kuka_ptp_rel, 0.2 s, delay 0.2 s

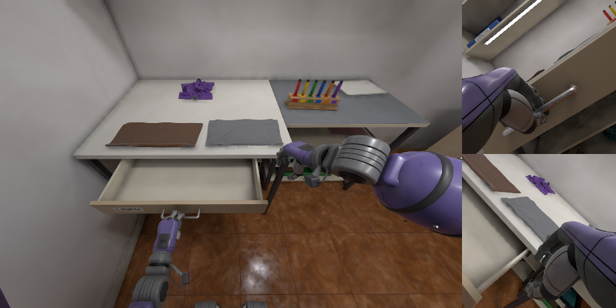R joints 59 64 -49 133 38 -64 45, 446 -173 928, 9 4 -99, 94 34 10, 40, tips 15 20 124, 21 74 125, 4 74 125, -12 75 122. L joints -9 5 -2 96 11 20 -6, 367 197 715, 72 0 -70, -70 0 -72, 0, tips 16 -45 122, 25 -53 125, 6 -50 124, -10 -43 56. Torso joints 446. Base. Head 0 49. Camera 161 0 1327, 66 0 -75, 0 -100 0

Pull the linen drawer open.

R: GRIP(39.5)
L: PTP_REL {A1 -0.74, A2 0.03, A3 -0.01, A4 0.24, A5 -0.03, A6 0.50, A7 0.03}
L: GRIP(0.4)
